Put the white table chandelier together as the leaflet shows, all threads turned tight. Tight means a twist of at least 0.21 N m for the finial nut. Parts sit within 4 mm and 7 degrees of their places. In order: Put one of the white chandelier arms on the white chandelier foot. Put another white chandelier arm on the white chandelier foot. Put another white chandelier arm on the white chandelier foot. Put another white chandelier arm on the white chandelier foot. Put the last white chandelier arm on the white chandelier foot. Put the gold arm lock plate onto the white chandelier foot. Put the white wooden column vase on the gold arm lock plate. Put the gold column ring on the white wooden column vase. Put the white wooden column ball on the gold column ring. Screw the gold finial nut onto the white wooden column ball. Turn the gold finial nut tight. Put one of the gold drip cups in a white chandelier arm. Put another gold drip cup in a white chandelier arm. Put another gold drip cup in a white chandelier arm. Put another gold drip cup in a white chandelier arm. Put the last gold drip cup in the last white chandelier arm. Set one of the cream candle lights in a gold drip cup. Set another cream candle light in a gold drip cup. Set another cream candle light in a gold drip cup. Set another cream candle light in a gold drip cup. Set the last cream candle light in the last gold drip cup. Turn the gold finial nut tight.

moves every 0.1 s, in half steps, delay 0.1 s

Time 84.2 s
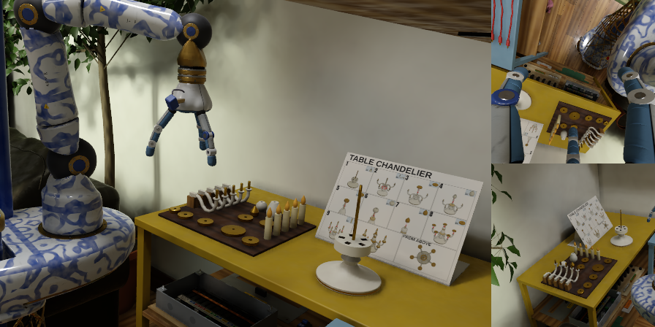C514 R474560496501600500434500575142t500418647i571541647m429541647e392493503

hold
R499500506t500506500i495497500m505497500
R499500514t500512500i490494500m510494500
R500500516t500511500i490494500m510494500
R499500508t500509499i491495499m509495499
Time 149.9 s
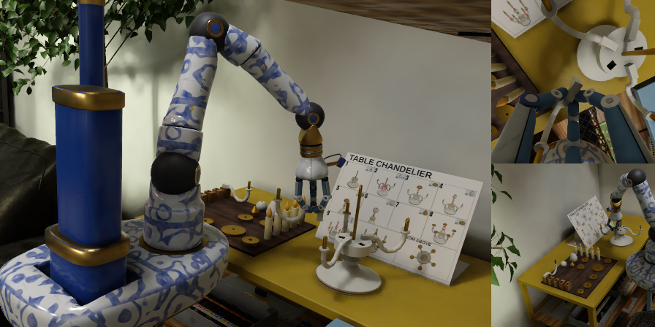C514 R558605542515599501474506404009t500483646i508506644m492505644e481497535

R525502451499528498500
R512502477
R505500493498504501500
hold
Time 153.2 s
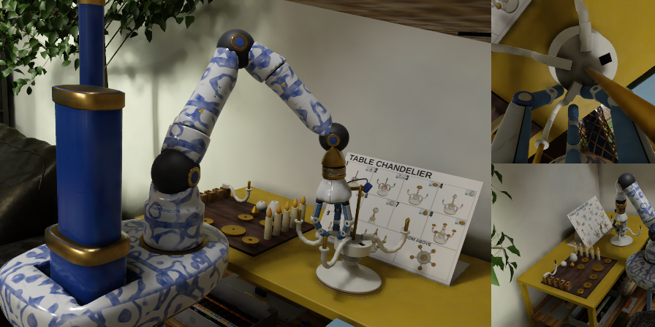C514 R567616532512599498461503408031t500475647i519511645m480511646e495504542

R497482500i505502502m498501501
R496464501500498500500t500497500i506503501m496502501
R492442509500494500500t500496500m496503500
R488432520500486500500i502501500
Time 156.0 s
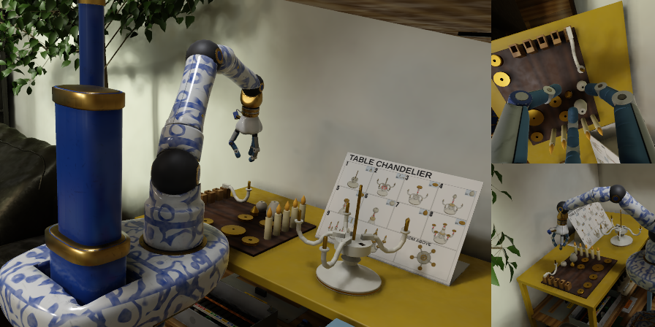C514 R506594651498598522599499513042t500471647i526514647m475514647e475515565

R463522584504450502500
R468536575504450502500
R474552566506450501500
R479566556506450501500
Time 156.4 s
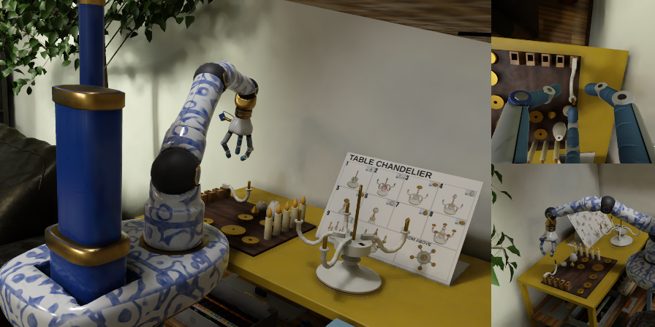C514 R497604669488597521585499553042t500471647i526514647m475514647e480531577

R487584544504452502500
R493592532504458502500
R498574517503468500500
R501548507503480500500
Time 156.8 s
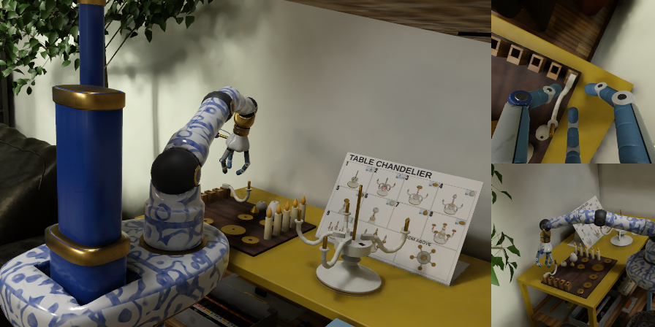C514 R496619675482597519568498573042t500471647i526514647m475514647e484550585

R501524502
R500508500500498500500
R500500500
hold
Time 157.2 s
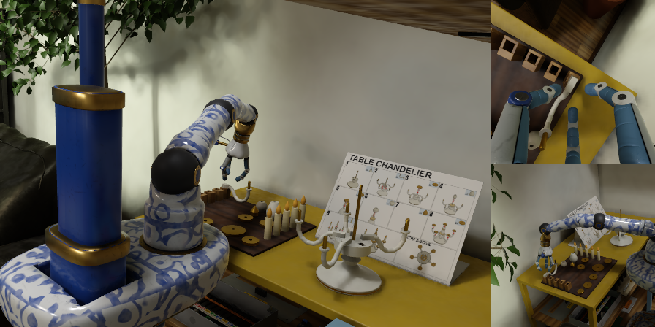C514 R496623675481597518565498576042t500471647i526514647m475514647e485553585

hold
R502508499
R502520499
R502532499
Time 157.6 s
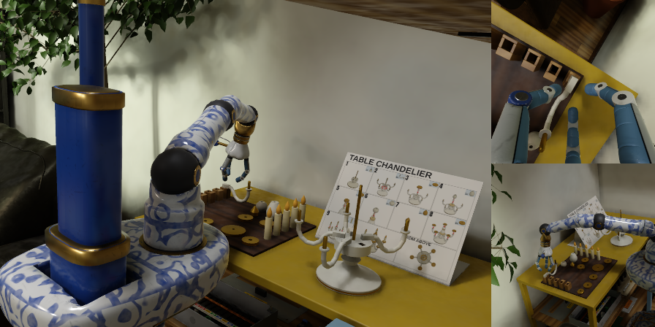C514 R496625675482597518565498576042t500471647i526514647m475514647e485553586

R500540500
R500536500
R500526500
hold
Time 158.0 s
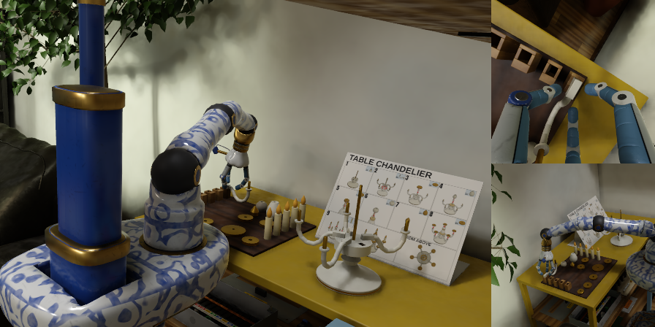C514 R496632675482597518565498576042t500471647i526514647m475514647e485556586

hold
R500500500
Rt500506500i494497500m505497500
Rt500511500i489494500m510495500
Rt500512500i488494500m511494500
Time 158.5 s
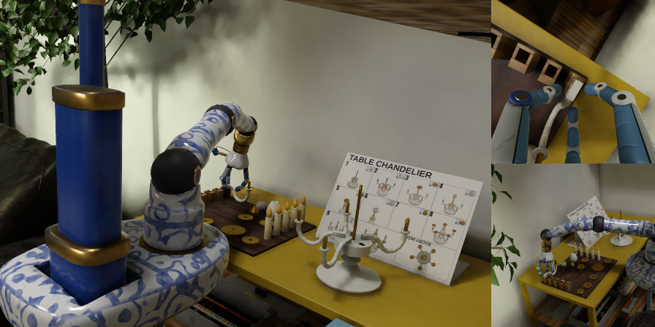C514 R496633675482597518565498576036t500474647i523513647m477513647e485557586

Rt500503498i494497497m505497498
Rt500503497i495497496m504498497
Rt500508497i492495496m508495496
Rt500509498i492495497m508495497
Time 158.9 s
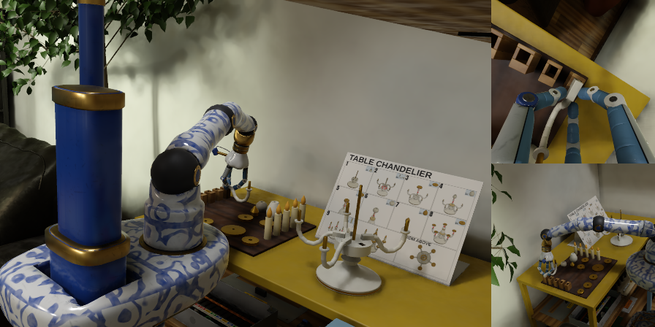C514 R496633675482597518565498576016t500481645i512508644m487508644e485557586

Rt500509498i493495498m507496498
Rt500509497i493495497m506495497
Rt500510496i493494496m506495497
Rt500511495i493493495m506494496
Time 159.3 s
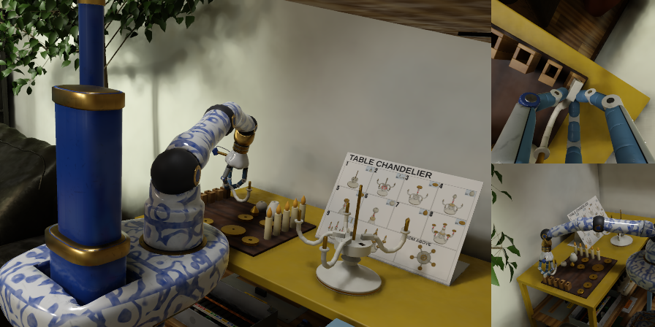C514 R496632675481597518565498576010t500483646i508507644m492507644e485556586

Rt500512495m506493496
Rt500513494i493492494m506492495
Rt500514494i492491494m507492495
Rt500515493m507491494
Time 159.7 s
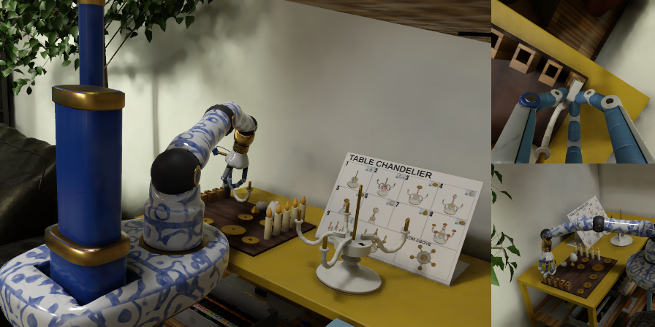C514 R496632675481597518565498576008t500483646i507507643m493507643e485556586

Ri491490494m508490494
R501494502t500516492i490489492m509490493
R501480502i489489492m509489493
R500460500t500517491i489488491m510489492
R499446498i490489492m509489493
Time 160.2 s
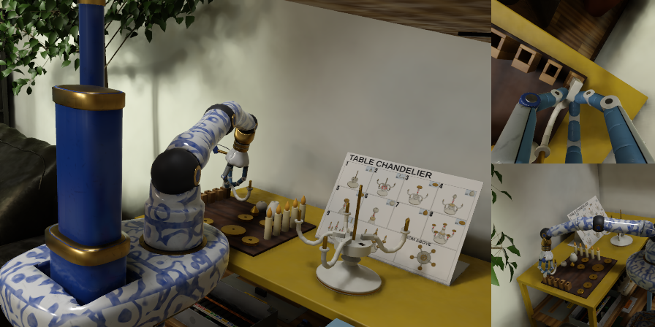C514 R496628675481597518565498576007t500483646i506506643m494506643e485555586

R500442500i491489492m508490493
R500448500t500514494i495490495m504491496
R500460497t500512494i497491496m502492497
Rt500514493i496490495m504491496
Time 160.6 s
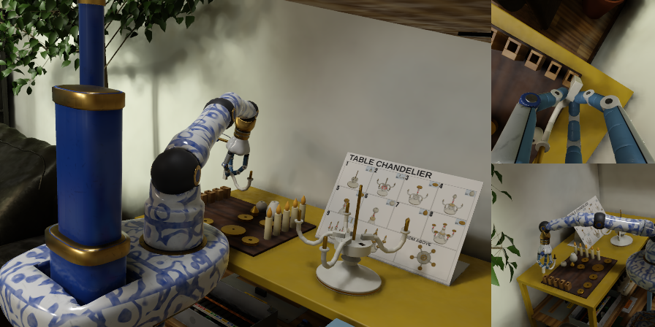C514 R496617674482597518565498576008t500482647i506506643m493505643e485551585

R500496500t500516492i494490494m505491495
Rt500517492
Rt500516492
R502492496i495489495
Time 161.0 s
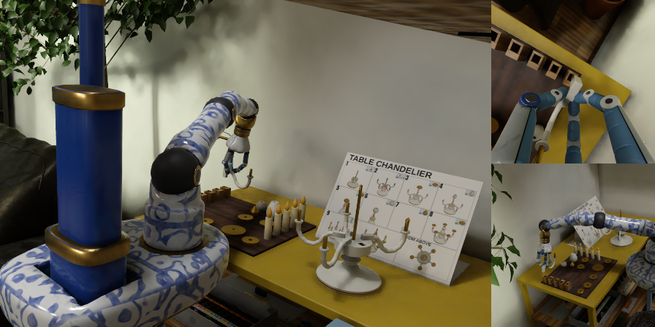C514 R496617675482597518565498576007t500482647i506506643m493505643e485551585

R508478491
R525470477500502500500
R551474458m504491496e511446476
R571478445499504498500
